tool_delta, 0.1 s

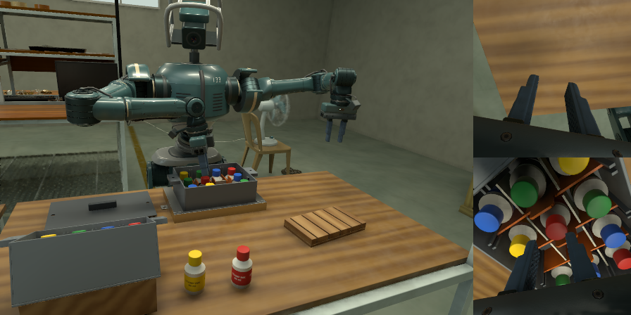R -81 370 957, 21 98 -1, -1 2 100, 33. L 358 267 1066, 0 100 1, -100 0 -3, 33. Base. Camera 492, 2 32 95, 100 -6 0

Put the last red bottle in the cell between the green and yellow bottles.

R484461483502497510503 L500500500 B500500500
